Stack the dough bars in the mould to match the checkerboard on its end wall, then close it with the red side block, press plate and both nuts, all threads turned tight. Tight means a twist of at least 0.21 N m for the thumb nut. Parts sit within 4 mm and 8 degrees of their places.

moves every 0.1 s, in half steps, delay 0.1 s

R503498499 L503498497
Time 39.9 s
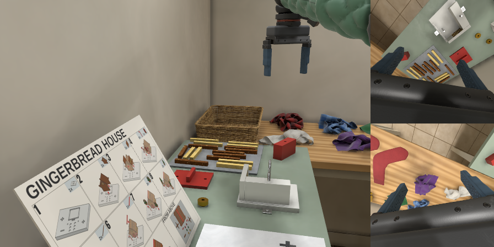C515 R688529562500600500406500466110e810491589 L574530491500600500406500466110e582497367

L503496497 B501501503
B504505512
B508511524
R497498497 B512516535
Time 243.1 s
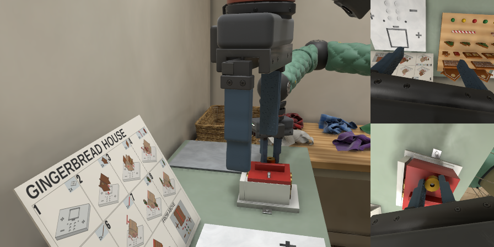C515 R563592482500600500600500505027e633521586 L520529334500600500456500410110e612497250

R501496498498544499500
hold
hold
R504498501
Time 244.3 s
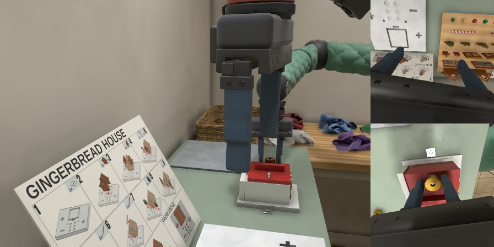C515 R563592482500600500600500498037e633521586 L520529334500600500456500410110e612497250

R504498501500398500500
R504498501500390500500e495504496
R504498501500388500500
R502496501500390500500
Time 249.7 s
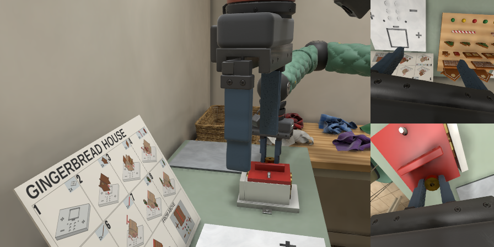C515 R563592482500600500423500564027e633523586 L520529334500600500456500410110e612497250

R500498500500614500500
R500498500499612502500
R500498500499612502500
R500498500499612502500e495498496
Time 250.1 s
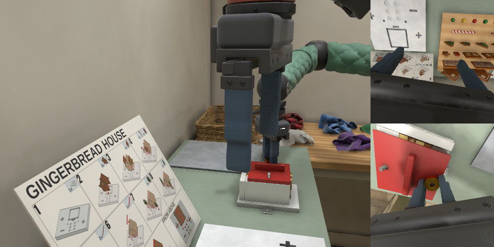C515 R563592482500600500493500600027e633523587 L520529334500600500456500410110e612497250

R500498500499612502500
R500498500500614500500
R500498500500612500500
R500498500500612500500e492500493
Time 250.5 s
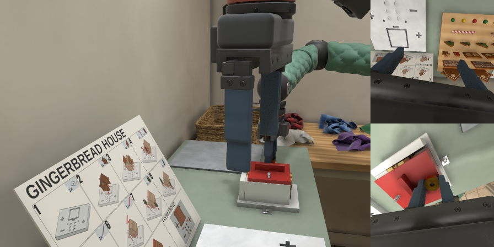C515 R563592482500600500567500574027e633522586 L520529334500600500456500410110e612497250

R499498502500612500500
R499498502500610500500
R499498502500596500500
R499498502500578500510
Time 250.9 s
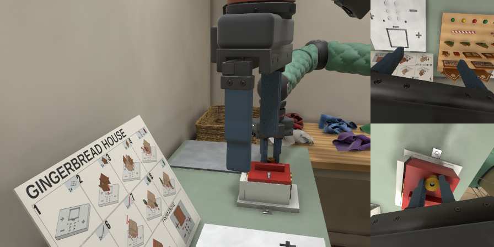C515 R563592482500600500600500505027e633522587 L520529334500600500456500410110e612498250

R500498500500544500500
hold
R502498501500502500500
R504496501
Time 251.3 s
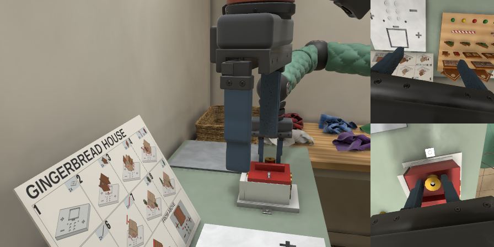C515 R563592482500600500598500479037e633522586 L519530334501600500456500410110e612498250

hold
hold
hold
hold
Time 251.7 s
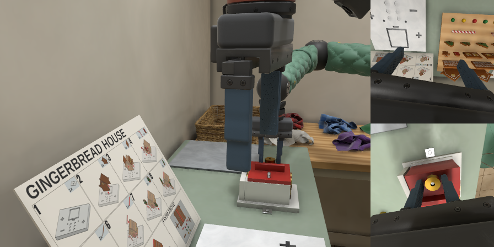C515 R563592482500600500598500479037e633522586 L520529334500600500456500410110e612498250

R502498501500472500500e492498493
R504498501500442500500
R504496501500414500500
R504498501500398500500
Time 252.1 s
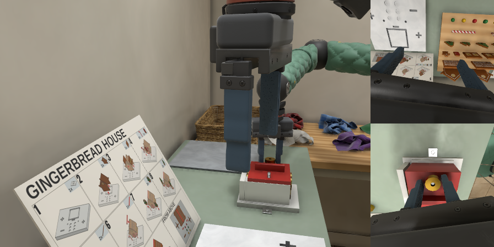C515 R563592482500600500599500514037e633522586 L520529334500600500456500410110e612497250

R502498501499388502500e495502496
R502498501499388502500
R502496501500390500500
R504496501500390500500
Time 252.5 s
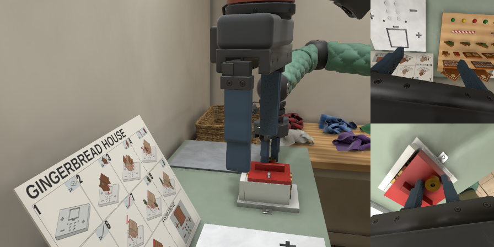C515 R563592482500600500560500580037e633522586 L520529334500600500456500410110e612498250

R502498501499388502500e492504493
R502498501499388502500
R502496501500386500500
R504498501500388500500
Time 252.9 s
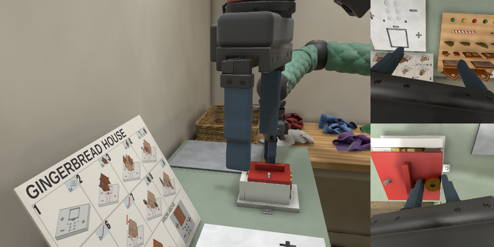C515 R563592482500600500484500599037e633522586 L520529334500600500456500410110e612497250

R502498501499386502500e495506496
R504498501499388502500
R504496501500388500500
R504496501500386500500e490504491
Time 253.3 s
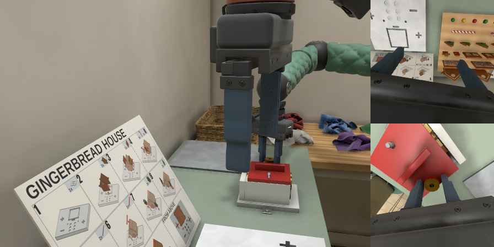C515 R563592482500600500418500557037e634523587 L520529334500600500456500410110e612497250

R502498501500388500500
R502498501499388502500
R502496501499386502500e495504496
R504498501500388500500
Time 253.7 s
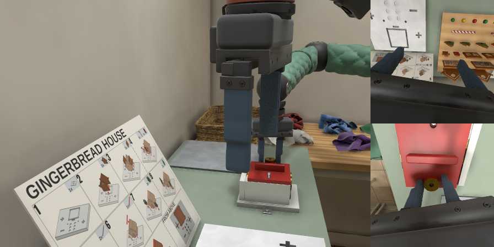C515 R563592482500600499402500481037e634523587 L519530334500600500456500410110e612498250

R504498501502388501500
R502498501500390500500e493504496
R502496501500386500500
R502496501500388500500
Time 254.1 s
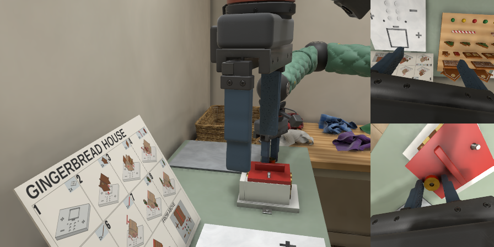C515 R563592482500600500446500416037e633523587 L520529334500600500456500410110e612497250

R504498501499388502500e494504494
R504498501499390502500
R502496501500390500500
R502496501500390500500
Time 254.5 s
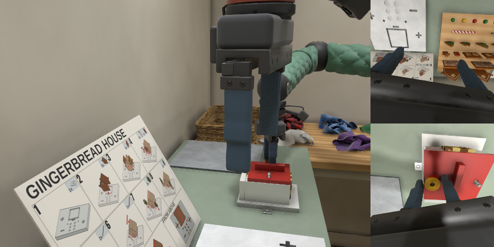C515 R563592482500600500522500403037e634523587 L520529334500600500456500410110e612498250

R502498501500404500500e493502496
R504498501502426501500
R502496501502458501500
R504498501500484500500
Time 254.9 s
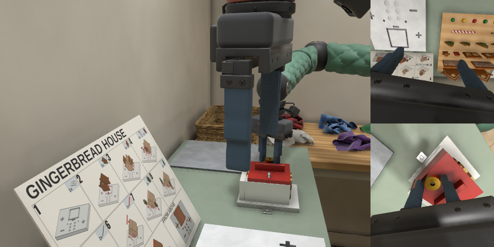C515 R563592482500600500569500428037e633523586 L520529334500600500456500410110e612497250

hold
R504498501499500502483
hold
hold
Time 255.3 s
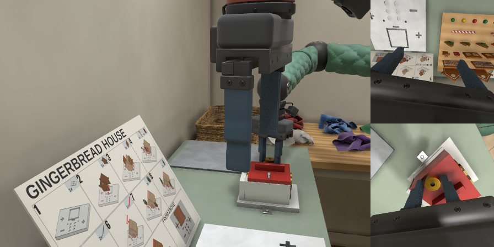C515 R563592482500600500570500429029e634523587 L520529334500600500456500410110e612497250

hold
hold
hold
R502496501500528500500
R502496501500558500500
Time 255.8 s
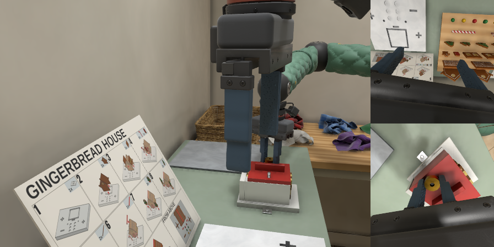C515 R563592482500600500565500424028e634523587 L520529334500600500456500410110e612497250

R502498501500586500500
R502498501500602500500e492500493
R502498501500610500490
R502498501498612499500
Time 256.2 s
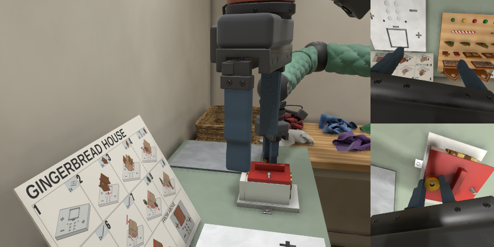C515 R563592482500600500503500400027e633523587 L520529334500600500456500410110e612497250

R502498501498612499500e495502496
R502498501500610500500
R502498501500612500500
R502498501500614500500
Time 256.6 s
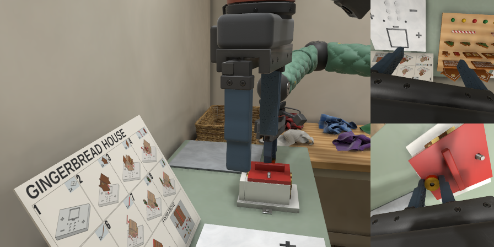C515 R563592482500600500431500428027e633523587 L520529334500600500456500410110e612497250

R502498501500614500500e492504493
R502498501500612500500
R500498500500612500500
R500498500500610500500e493504496
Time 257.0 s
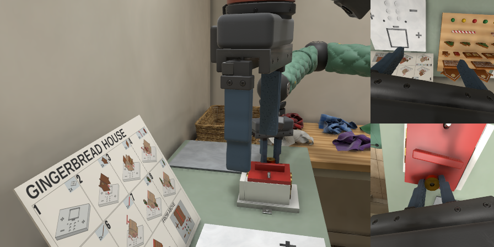C515 R563592482500600500400500500027e633523587 L520529334500600500456500410110e612497250

R500498500500612500500
R500498500500612500500e492498493
R500498500499610502500
R500498500499612502500
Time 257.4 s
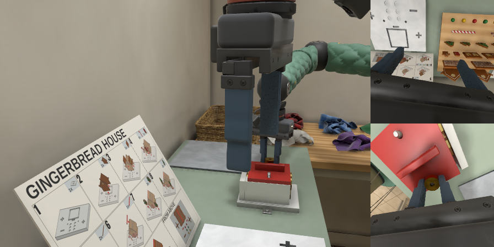C515 R563592482500600500430500571027e633522586 L520530334500600500456500410110e612497250

R500498500499614502500e495500496
R500498500499614502500
R500498500500612500500
R500498500500612500500
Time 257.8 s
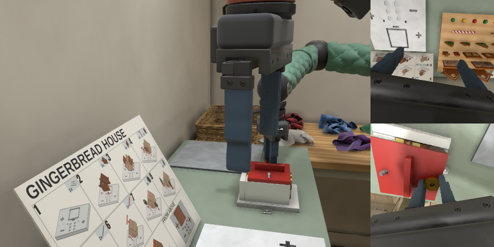C515 R563592482500600500502500600027e633522586 L520529334500600500456500410110e612498250

R500498500499614502500e495500496
R500498500499614502500
R499498502500612500500
R499498502500612500500
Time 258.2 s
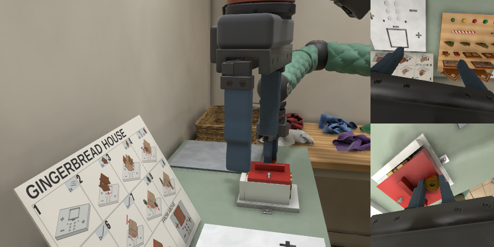C515 R563592482500600500574500567027e633522586 L520529334500600500456500410110e612498250

R499498502500612500500e492500493
R499498502500610500500
R499498502500596500500
R499498502500576500510
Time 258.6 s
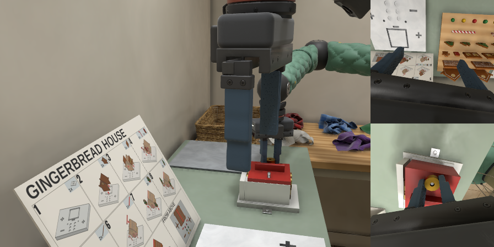C515 R563592482500600500600500498027e633522586 L520529334500600500456500410110e612498250

R501498503500544500500
hold
hold
R502496501500500500500
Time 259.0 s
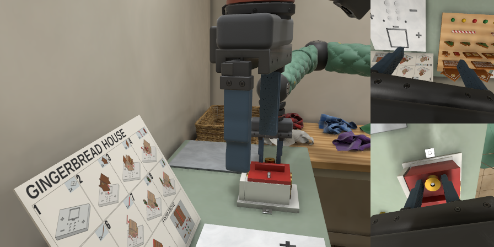C515 R563592482500600500598500479037e633522587 L519530334500600500456500410110e612498250

hold
hold
hold
hold
R502498501500472500500
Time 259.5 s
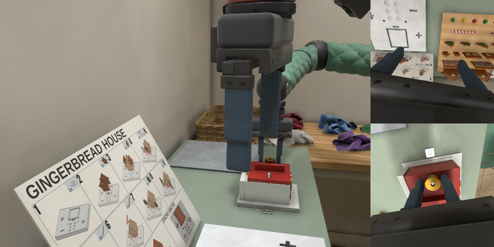C515 R563592482500600500598500479037e633522586 L520529334500600500456500410110e612497250

R504498501500442500500e492502493
R504498501499416502500
R504496501499398502500
R502498501500390500500e493504496
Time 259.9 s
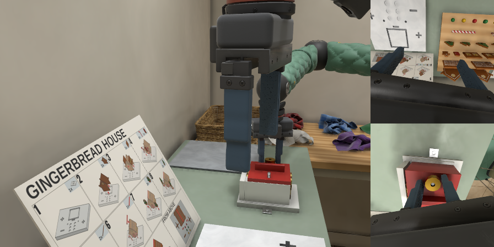C515 R563592482500600500597500523037e634523587 L520529334500600500456500410110e612497250

R502498501500388500500
R503498499499390502500
R504498501499390502500e494502494
R504496501502388501500
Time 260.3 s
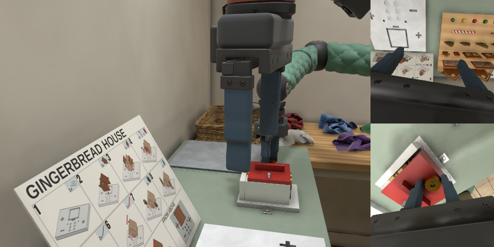C515 R563592482500600499552501585037e634522587 L520529334500600500456500410110e612497250

R502496501502390501500
R502496501500390500500
R502498501500388500500e493508496
R504498501499390502500
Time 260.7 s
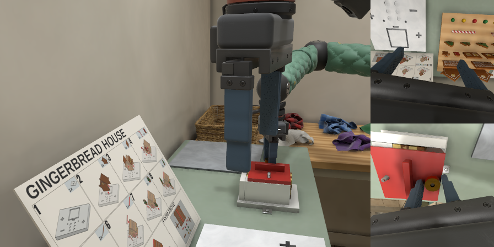C515 R563592482500600500476500597037e633523586 L520529334500600500456500410110e612497250

R504498501499388502500
R504498501500390500500e495502496
R502496501500388500500
R503496499500392500500
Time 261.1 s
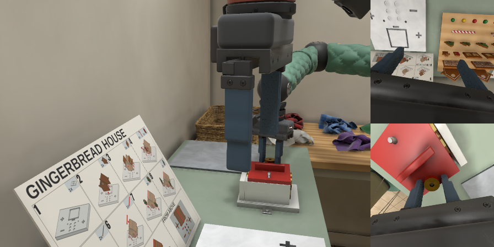C515 R563592482500600500414500551037e633523587 L520529334500600500456500410110e612497250

R502498501500388500500
R502498501500390500500e492500493
R504498501500390500500
R504496501500388500500
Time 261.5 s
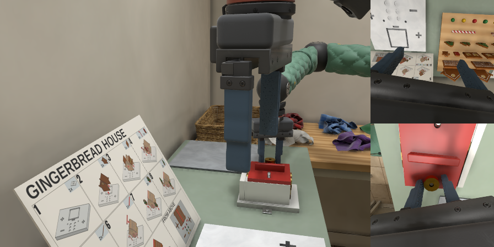C515 R563592482500600500403500475037e633523586 L520530334500600500456500410110e612498250

R502498501500388500500
R502498501500388500500e493504496
R502498501500390500500
R502496501499390502500
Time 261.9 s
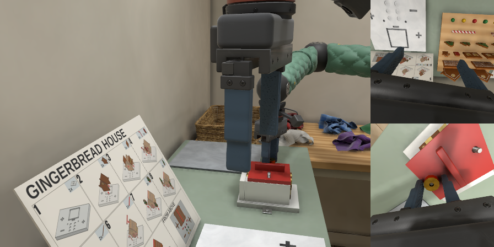C515 R563592482500600500450500413037e633523587 L520529334500600500456500410110e612497250

R504498501499388502500e494502494
R504496501500390500500
R502496501500392500500
R502498501500406500500
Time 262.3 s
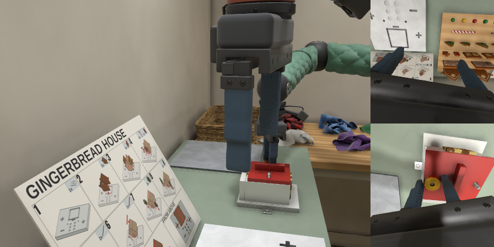C515 R563592482500600500527500404037e633523587 L520529334500600500456500410110e612498250

R502498501500426500500
R504498501500456500500
hold
hold
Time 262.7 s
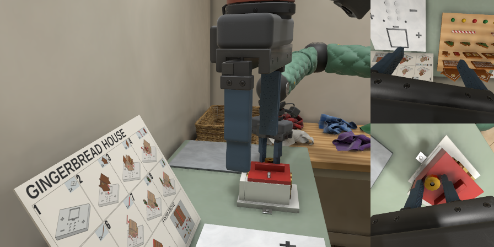C515 R563592482500600499566499425037e633524587 L520529334500600500456500410110e612498250

R502496501499500502483
hold
hold
hold
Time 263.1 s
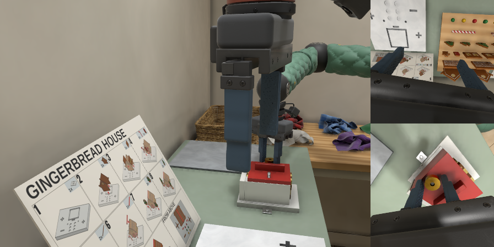C515 R563592482500600499566500425028e634524587 L520529334500600500456500410110e612498250

hold
hold
R501498503500528500490
R501498503500558500500e492498493
R501498503500586500500
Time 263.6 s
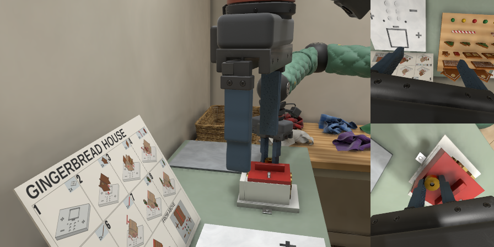C515 R563592482500600499550499414027e634524587 L520529334500600500456500410110e612497250

R502498501500602500500
R502498501500610500500e492502493
R502498501501614498500
R502498501501610498500
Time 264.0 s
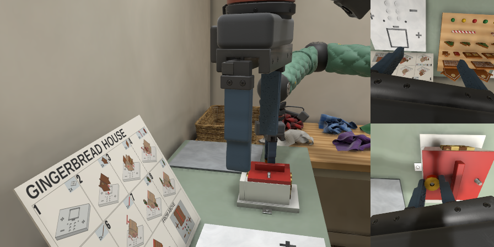C515 R563592482500600500478500402027e634523587 L520530334500600500456500410110e612497250

R502498501500612500500e492502493
R502498501500610500500
R502498501500612500500
R502498501500612500500e492504493
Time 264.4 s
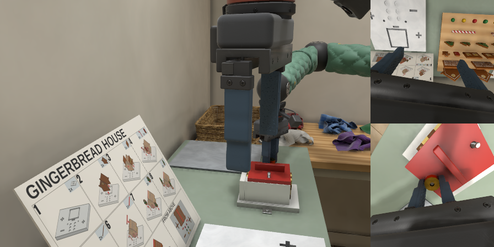C515 R563592482500600500415500447027e634523587 L520529334500600500456500410110e612497250

R503498499500612500500
R501498498500612500500
R501498498500612500500e493500496
R501498498500610500500
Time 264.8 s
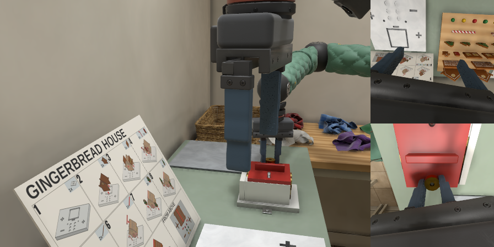C515 R563592482500600500403500523027e633523587 L520529334500600500456500410110e612497250

R500498500500610500500
R500498500500612500500e492504493
R500498500499610502500
R500498500499612502500
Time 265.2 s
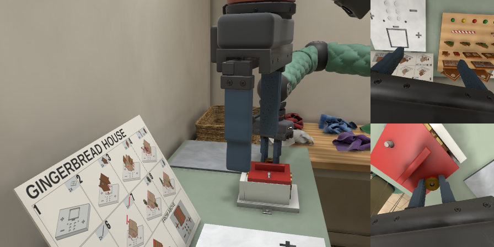C515 R563592482500600500448500585027e633523587 L520529334500600500456500410110e612497250

R500498500499612502500e495500496
R498498499499612502500
R502498501500496500500
R506498500500450500490
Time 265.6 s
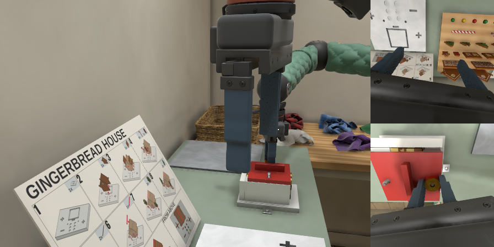C515 R563592482500600500499500600029e633523586 L519530334501600500456500410110e612498250

hold
hold
hold
R504496501500506500500
R504496501500510500500
